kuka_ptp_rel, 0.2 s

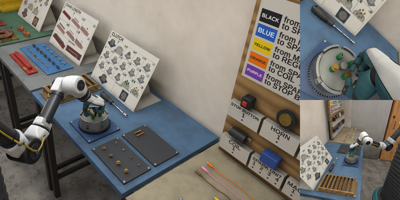R joints 21 8 95 -10 -88 30, 517 -327 950, -6 4 -100, 83 -55 -7, 5, tips 18 32 106, 18 62 108, 7 43 74, -9 41 66, -21 39 60. Torso joints 432. Base. Camera -544 -845 1852, 80 20 -57, 28 -96 7

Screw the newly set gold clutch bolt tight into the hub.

PTP_REL {A1 -1.16, A2 5.36, A3 2.34, A4 15.02, A5 2.26, A6 -15.30}
GRIP(0.6)
SET_thumb({thumb_x 0.1, thumb_y 5.4, thumb_z -0.1})
SET_index({index_x 1.1, index_y -4.9, index_z 0.0})
